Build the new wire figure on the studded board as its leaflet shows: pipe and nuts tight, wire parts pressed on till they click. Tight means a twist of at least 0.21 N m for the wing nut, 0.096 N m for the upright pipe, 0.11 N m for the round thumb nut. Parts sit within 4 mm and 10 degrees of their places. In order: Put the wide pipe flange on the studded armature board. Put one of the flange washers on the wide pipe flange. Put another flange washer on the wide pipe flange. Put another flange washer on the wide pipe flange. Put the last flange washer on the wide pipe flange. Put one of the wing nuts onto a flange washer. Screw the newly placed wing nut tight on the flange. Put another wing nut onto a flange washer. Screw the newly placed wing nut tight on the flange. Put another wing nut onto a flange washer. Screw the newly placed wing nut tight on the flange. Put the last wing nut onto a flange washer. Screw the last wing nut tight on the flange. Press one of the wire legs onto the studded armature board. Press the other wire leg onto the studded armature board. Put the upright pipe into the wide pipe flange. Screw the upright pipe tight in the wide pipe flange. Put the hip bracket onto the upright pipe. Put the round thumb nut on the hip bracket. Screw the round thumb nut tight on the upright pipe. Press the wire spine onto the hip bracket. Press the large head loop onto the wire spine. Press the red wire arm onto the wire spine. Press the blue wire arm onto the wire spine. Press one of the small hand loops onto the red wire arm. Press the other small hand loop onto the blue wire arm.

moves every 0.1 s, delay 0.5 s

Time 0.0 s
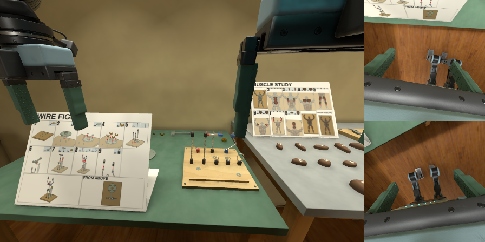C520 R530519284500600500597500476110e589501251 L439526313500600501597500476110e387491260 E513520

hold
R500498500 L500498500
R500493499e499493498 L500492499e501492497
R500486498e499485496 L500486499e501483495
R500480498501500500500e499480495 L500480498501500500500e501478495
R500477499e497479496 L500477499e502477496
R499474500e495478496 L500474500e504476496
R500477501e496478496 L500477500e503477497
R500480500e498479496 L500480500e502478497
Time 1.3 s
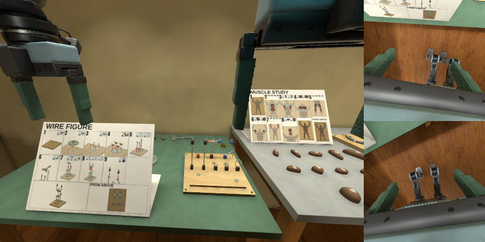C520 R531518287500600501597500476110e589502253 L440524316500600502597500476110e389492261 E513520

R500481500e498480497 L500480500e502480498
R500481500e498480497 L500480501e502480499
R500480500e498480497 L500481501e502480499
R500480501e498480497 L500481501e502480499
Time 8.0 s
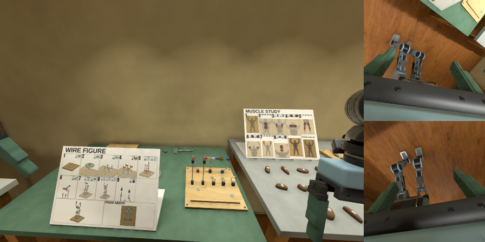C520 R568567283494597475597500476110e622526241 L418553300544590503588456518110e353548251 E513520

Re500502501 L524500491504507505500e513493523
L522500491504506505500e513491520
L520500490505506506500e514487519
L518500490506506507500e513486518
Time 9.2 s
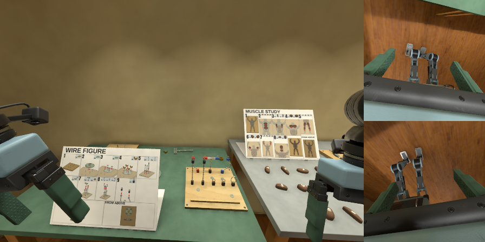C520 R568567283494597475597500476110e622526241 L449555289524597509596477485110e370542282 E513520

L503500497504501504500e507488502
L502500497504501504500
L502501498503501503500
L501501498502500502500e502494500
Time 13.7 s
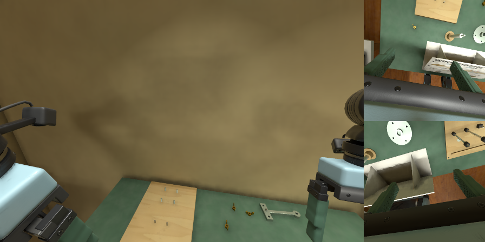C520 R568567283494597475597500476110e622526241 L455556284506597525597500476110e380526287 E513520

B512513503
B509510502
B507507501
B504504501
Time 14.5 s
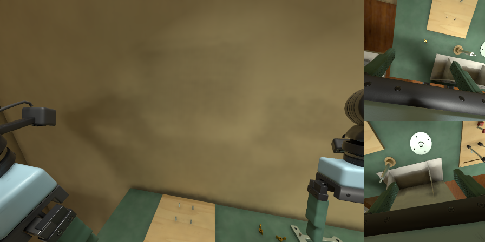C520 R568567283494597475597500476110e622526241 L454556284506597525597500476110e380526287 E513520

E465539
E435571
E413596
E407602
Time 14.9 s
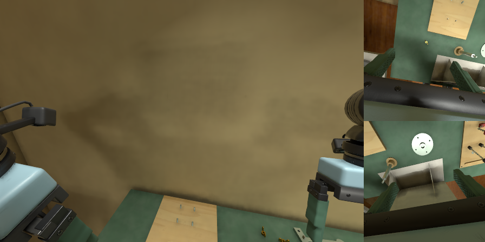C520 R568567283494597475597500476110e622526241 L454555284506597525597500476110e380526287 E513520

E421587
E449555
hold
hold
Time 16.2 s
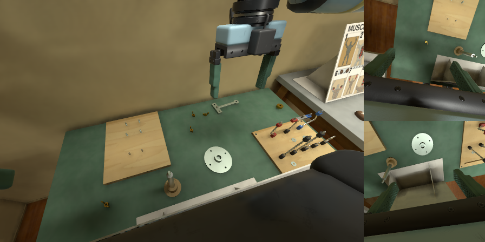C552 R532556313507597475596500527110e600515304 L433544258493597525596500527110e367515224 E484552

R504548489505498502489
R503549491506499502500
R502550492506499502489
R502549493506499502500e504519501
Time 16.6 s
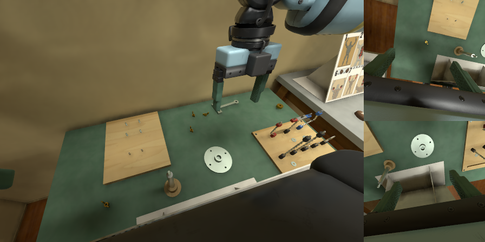C552 R533566310506598479596500528088e603518303 L433544258493597525596500527110e367515224 E484552

R502549494506499502489e504518501
R501549495505498502500e501521502 Le500501501
R501546497505498502496e498520503
R501536499504499501500e500518502
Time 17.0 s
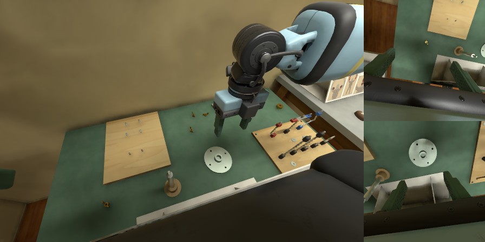C552 R534588306504599488596500529066e608527303 L433545258493597525596500527110e367515224 E484552

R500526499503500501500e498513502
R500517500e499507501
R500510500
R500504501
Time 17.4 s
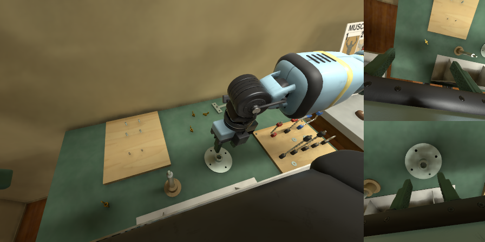C552 R535610303501600496595500532047e609536304 L433544258493597525596500527110e367515224 E484552

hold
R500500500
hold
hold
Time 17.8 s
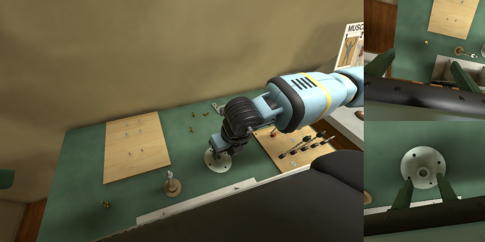C552 R535621303500600500595500532047e608542305 L433544258493597525596500527110e367516224 E484552

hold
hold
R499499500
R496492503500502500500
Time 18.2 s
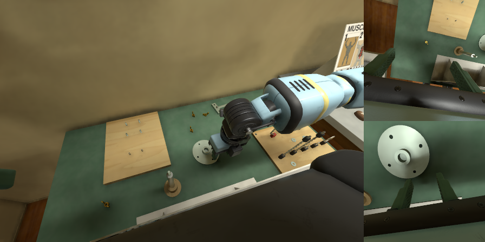C552 R535621303500600500595500532047e608543305 L433545258493597525596500527110e367516224 E484552

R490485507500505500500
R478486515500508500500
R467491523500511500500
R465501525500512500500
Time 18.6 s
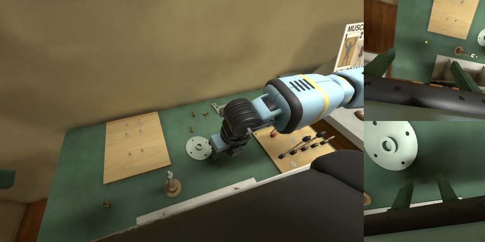C552 R535621303500600500595500532047e608543305 L433545258493597525596500527110e367516224 E484552

R470511521500511500500
R481514513500508500500
R492512506501504501500e489503504
R498507501e497500501
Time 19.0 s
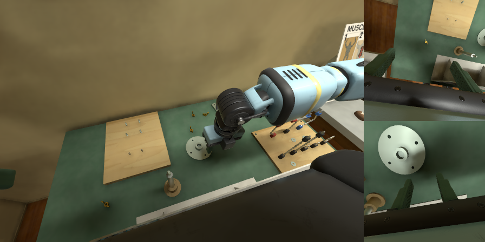C552 R528616308500600500597500523047e604541308 L433545258493597525596500527110e366516225 E484552

R500502500
R500500500500500500500
hold
R500501500
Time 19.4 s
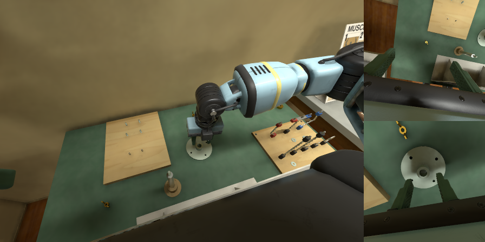C552 R517620316500600499600500509047e591543313 L433544258493597525596500527110e367515224 E484552

R500506500
R500512500
R500516500
R500516501
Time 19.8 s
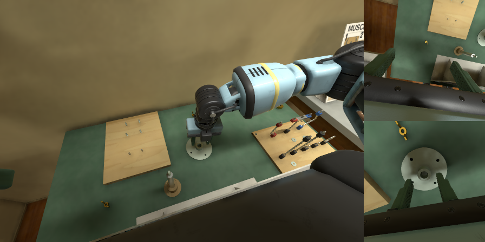C552 R517621316500600500600500508047e590542314 L433544258493597525596500527110e367515224 E484552

R500514500
R500511500
R500506500
hold
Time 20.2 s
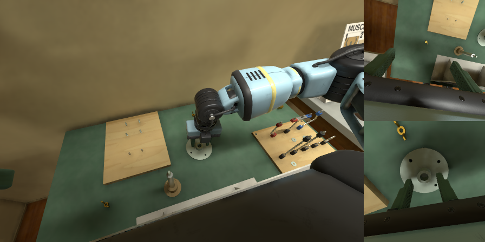C552 R517625316500600500600500508047e590544314 L433544258493597525596500527110e367515224 E484552

hold
R500500500500500500460
R500500500500500500460
R500500500500500500460
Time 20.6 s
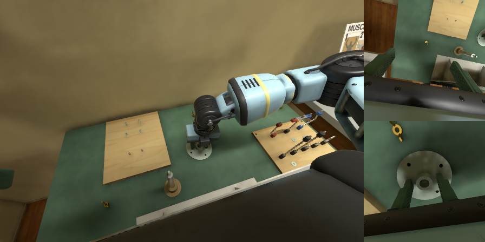C552 R517630316500600500600500508047e589548314 L433544258493597525596500527110e367515224 E484552

hold
R500499500
R500496500
R500490500
R500478500
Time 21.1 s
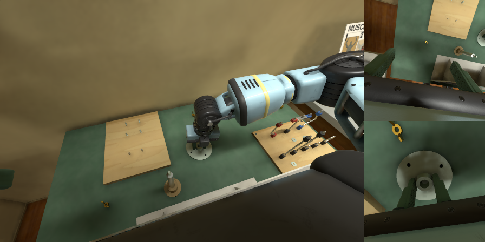C552 R517630316500600500600500508029e589548314 L433544258493597525596500527110e367515224 E484552

R500469500
R500468500
R500475500
R500486501e501490499
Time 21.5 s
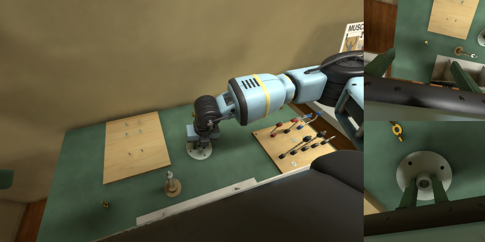C552 R517630316500600500600500508028e589548314 L433544258493597525596500527110e367515224 E484552

hold
R499499500
hold
hold
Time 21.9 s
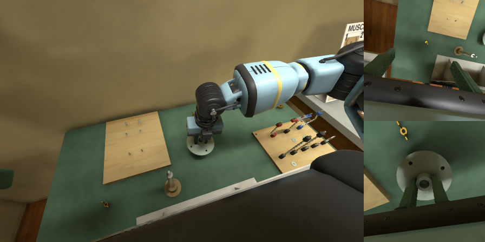C552 R517618316500600500600500508028e591542313 L433544258493597525596500527110e367515224 E484552

hold
R500496500e503508499 L500497500e501503505
R500489500e507519497 L500490499e502505514
R500482501e507522494 L500484499e503502519
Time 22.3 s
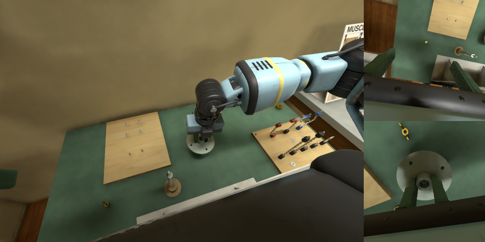C552 R517617316500600500600500508028e591541313 L433545258493597525596500527110e367516224 E484552

R500479501e505518492 L500481500e503497517
R500485499e502516492 L500486501e503497513
Re501520494 Le503502511
hold
hold
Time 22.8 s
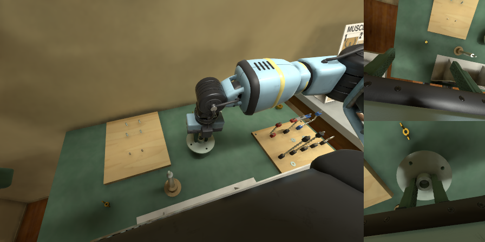C552 R517615316500600500600500508028e592545313 L433544258493597525596500527110e367518227 E484552

hold
hold
hold
B499501505
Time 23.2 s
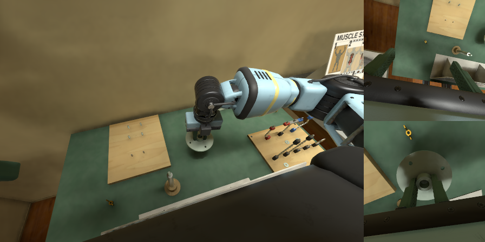C552 R516616318500600500600500508028e593561312 L433545261493597525596500527110e367525235 E484552

B496503516
B493505530
B489507542
B486508552
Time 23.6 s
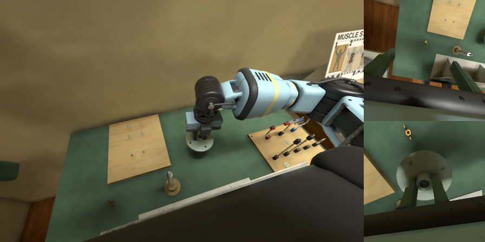C552 R516616318500600500600500508028e593562312 L433545261493597525596500527110e368525236 E484552

B484509561
B482510568
B481511572
B481511573
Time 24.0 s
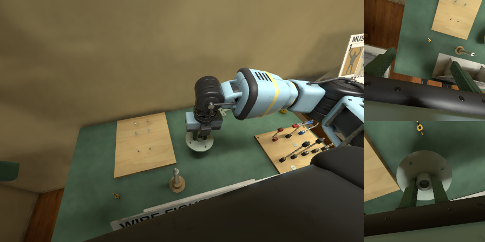C552 R516616318500600500600500508028e595562311 L433545260493597525596500527110e368524238 E484552

B481511573
R501499500 B482511570
B484510563
B486508555
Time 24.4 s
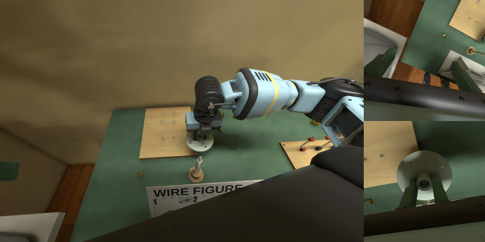C552 R516616318500600500600500508028e596562310 L433545260493597525596500527110e369524240 E484552

B488507546
B491505534
B495503521
B498501509
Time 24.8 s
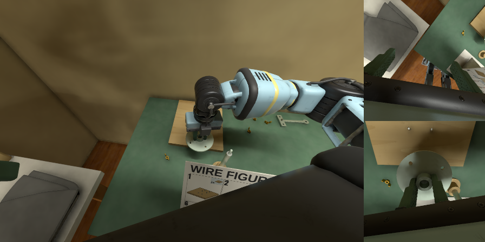C552 R516616318500600500600500508028e596562311 L433545261493597525596500527110e369525240 E484552

hold
hold
hold
hold
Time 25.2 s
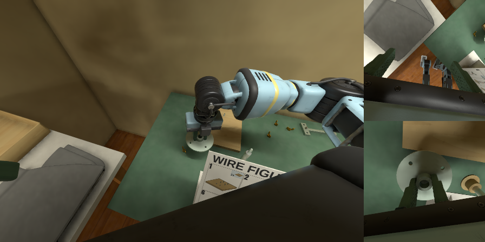C552 R516616318500600500600500508028e594562312 L433545261493597525596500527110e368525237 E484552

E498500
E483500
E454500
E420500
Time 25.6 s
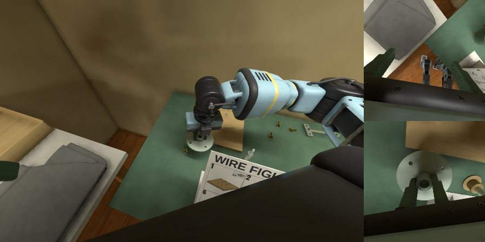C552 R516616318500600500600500508028e593562311 L433545260493597525596500527110e367525235 E484552

E392500
E378500
E380500
E399500
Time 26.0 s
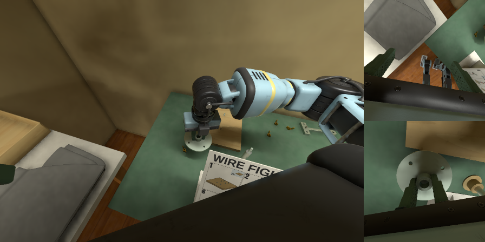C552 R513616319500600500599500512028e590562315 L432545258492597525595500531110e368525231 E482552

E431500
hold
hold
hold
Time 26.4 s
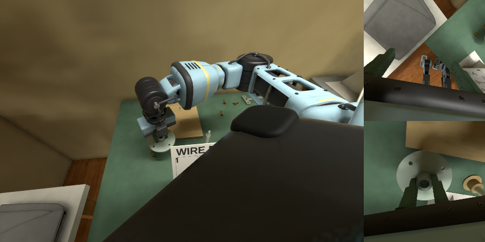C552 R473616316500600500584500555028e544562347 L427545226482597519572500570110e382525173 E456552

hold
hold
hold
R500497501
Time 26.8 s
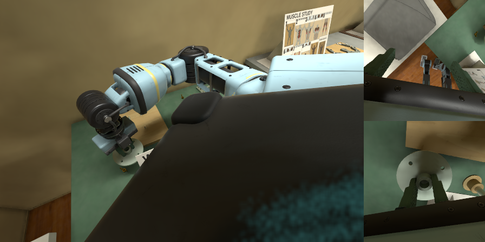C552 R450616305500600500564500577028e508562355 L432545205477597512548500588110e404525141 E438552

R499491507
R497485516500501500500
R493485531500502500500
R490489543500503500500
R489493550500504500500
R489497551500504500500
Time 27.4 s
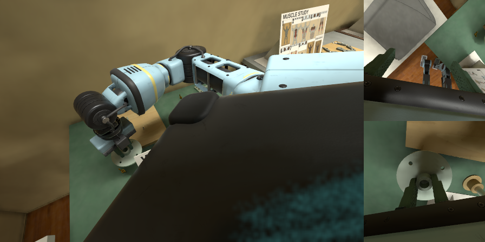C552 R449616305500600500563500577028e507561355 L432545205477597512547500588110e405525141 E438552

R489501551500504500500
R489504551501504500500
R489506551501503500500
R489509551500503501500
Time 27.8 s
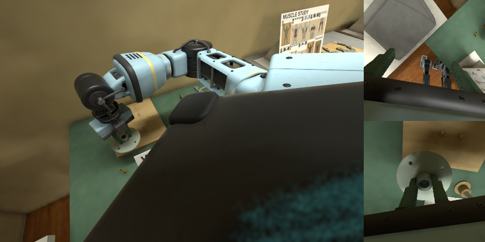C552 R446611318500600500565500576028e512558358 L432545205477597512547500588110e405525141 E438552

R490513550500504501500
R490516547501504500500
R491520540501503500500
R493524532501503500500
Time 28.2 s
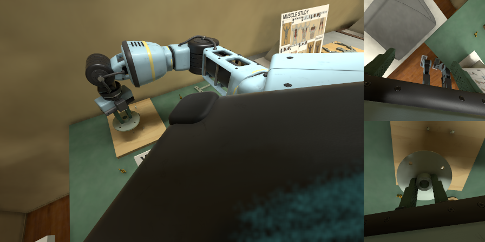C552 R442611341501600500570500571028e516557360 L432545205477597512547500588110e405525141 E438552

R495521519
R498514508
R499507501
R500501499500500500500
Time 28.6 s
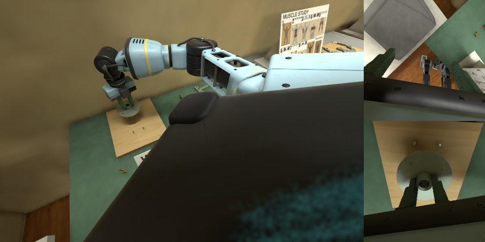C552 R437617363500600499574500568028e514558359 L432545205477597512547500588110e405525141 E438552

hold
R500498500
hold
R500499497500499500500
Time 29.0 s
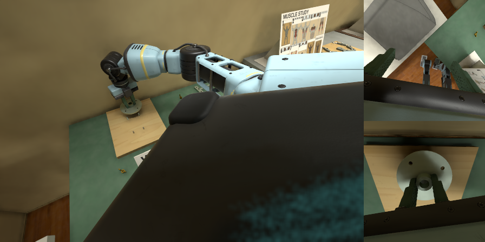C552 R435626372500600500575500566028e510561356 L432545205477597512547500588110e405525141 E438552

R500500495500498500500
R500500494500498500500
R500500494500498500500
R500500494500498500500
R500500495500498500500
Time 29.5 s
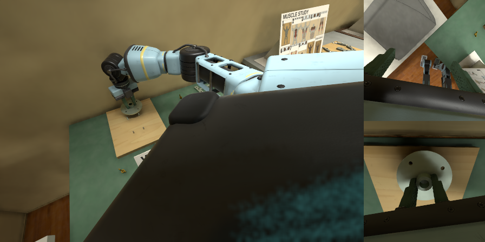C552 R435627372500600500575500566028e510562356 L432545205477597512547500588110e405525141 E438552

R500499495500497500500
R500499494
R500500496500499500500
R500501498500499500500
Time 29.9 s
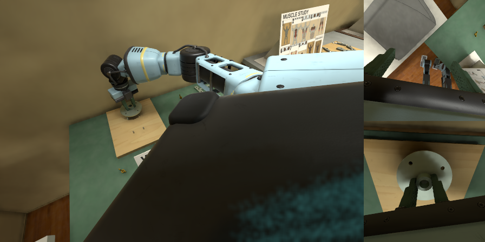C552 R435628370500600500573500568028e510562356 L432545205477597512547500588110e405525141 E438552

R499501499
R500501500
R500502500
R500505500
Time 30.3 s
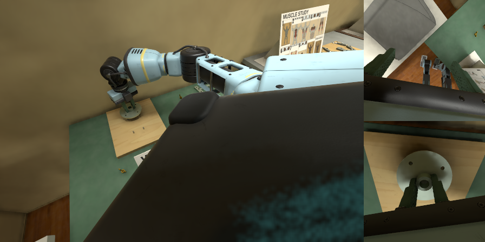C552 R435628367500600500571500570028e510562356 L432545205477597512547500588110e405525141 E438552

R501507500
R500499500
hold
hold
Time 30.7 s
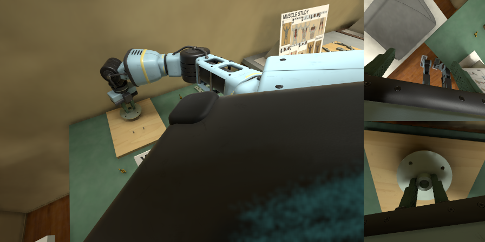C552 R435629367500600500570500571028e510563356 L432545205477597512547500588110e405525141 E438552

hold
hold
hold
R500496501
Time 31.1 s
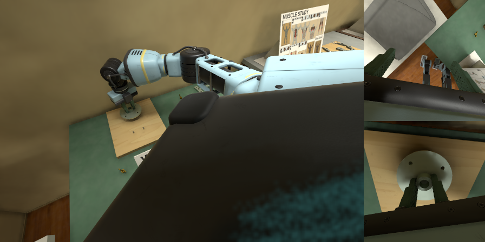C552 R435629367500600500570500571028e510563356 L432545205477597512547500588110e405525141 E438552

R499493503
R496493505
R493496506
R493497506
R494498505
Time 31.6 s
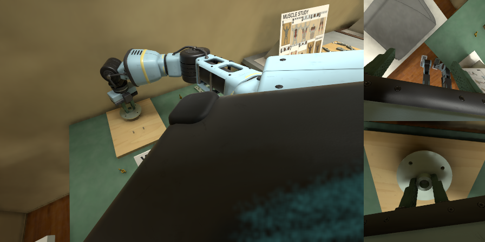C552 R435629367500600500570500571028e510563356 L432545205477597512547500588110e405525141 E438552

R497498503
hold
hold
hold
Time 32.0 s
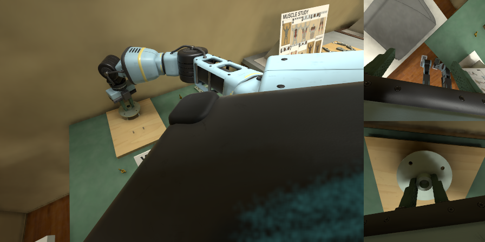C552 R433627370500600500570500571028e508562356 L432545205477597512547500588110e405525141 E438552

R501499499
R503500497500499500500
R504500496500498500500
R504500496500498500500
R504499496500498500500
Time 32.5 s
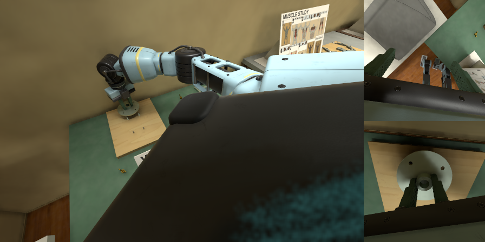C552 R432627371500600500570500571028e506562355 L432545205477597512547500588110e405525141 E438552

R504499496500498500500
R504499496500497500500
R504500496
R502500497499499500500
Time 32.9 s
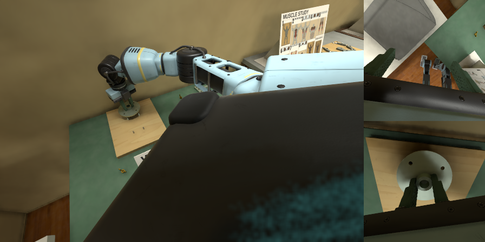C552 R433627370500600500569500572028e507562355 L432545205477597512547500588110e405525141 E438552

R501501499
R500501499500499500500
R500501500
R500502500
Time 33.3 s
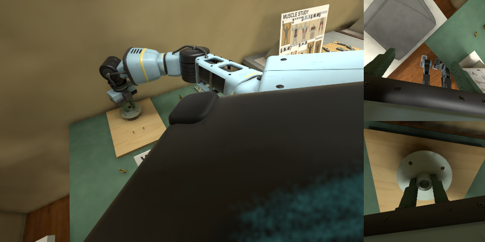C552 R435628368500600500566500575028e510562356 L432545205477597512547500588110e405525141 E438552

R500503500
R500504499
R500504499
R500505500
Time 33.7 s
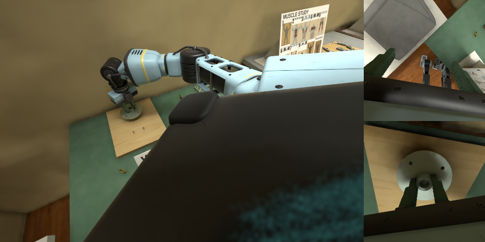C552 R435629367500600499565500576028e510563356 L432545205477597512547500588110e405525141 E438552

R500504500
R500504500
R500503500
hold
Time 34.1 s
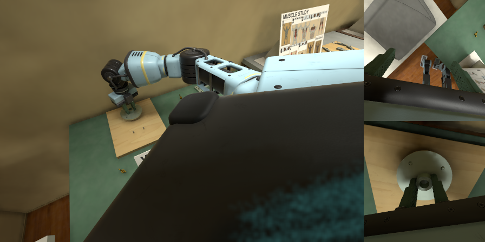C552 R435631367501600500565500576028e510564356 L432545205477597512547500588110e405525141 E438552

R500501500
R500502500
hold
hold
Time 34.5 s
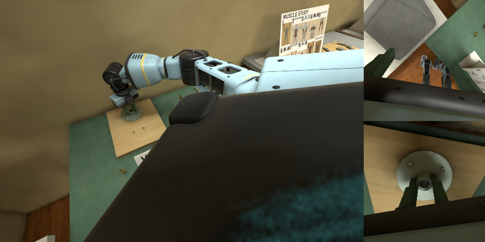C552 R435634367501600499565500576028e510565356 L432545205477597512547500588110e405525141 E438552

R500499500500500500500
hold
hold
hold
